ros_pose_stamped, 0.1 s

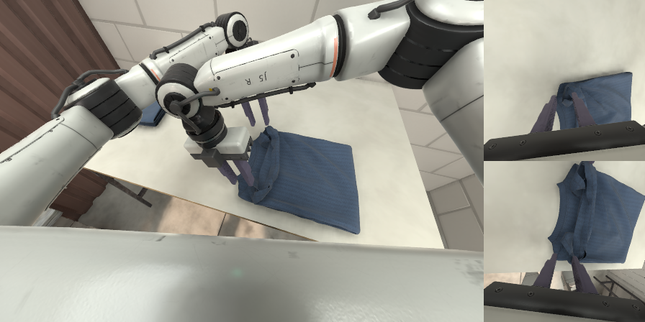R 329 14 80, -8 -34 -94, -20 -91 35, 38. L 553 -35 78, -8 -33 -94, -20 -92 34, 39. Base. Head 3 57. Camera 140 4 467, 54 3 -84, 5 -100 0
right_pose: {position: {x: 0.3293, y: 0.0139, z: 0.0796}, orientation: {x: 0.978, y: -0.107, z: -0.021, w: 0.177}}
right_gripper: {position: 0.0380}
left_pose: {position: {x: 0.5531, y: -0.0353, z: 0.0782}, orientation: {x: 0.979, y: -0.108, z: -0.023, w: 0.172}}
left_gripper: {position: 0.0385}
base: {forward: 0.0000, left: 0.0000, turn_left: 0.000}
head: {pan: 0.052, tilt: 1.001}

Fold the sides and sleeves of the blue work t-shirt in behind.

right_pose: {position: {x: 0.3293, y: 0.0141, z: 0.0994}, orientation: {x: 0.987, y: -0.106, z: -0.015, w: 0.117}}
right_gripper: {position: 0.0400}
left_pose: {position: {x: 0.5529, y: -0.0345, z: 0.0981}, orientation: {x: 0.987, y: -0.107, z: -0.016, w: 0.115}}
left_gripper: {position: 0.0410}
head: {pan: 0.055, tilt: 1.001}
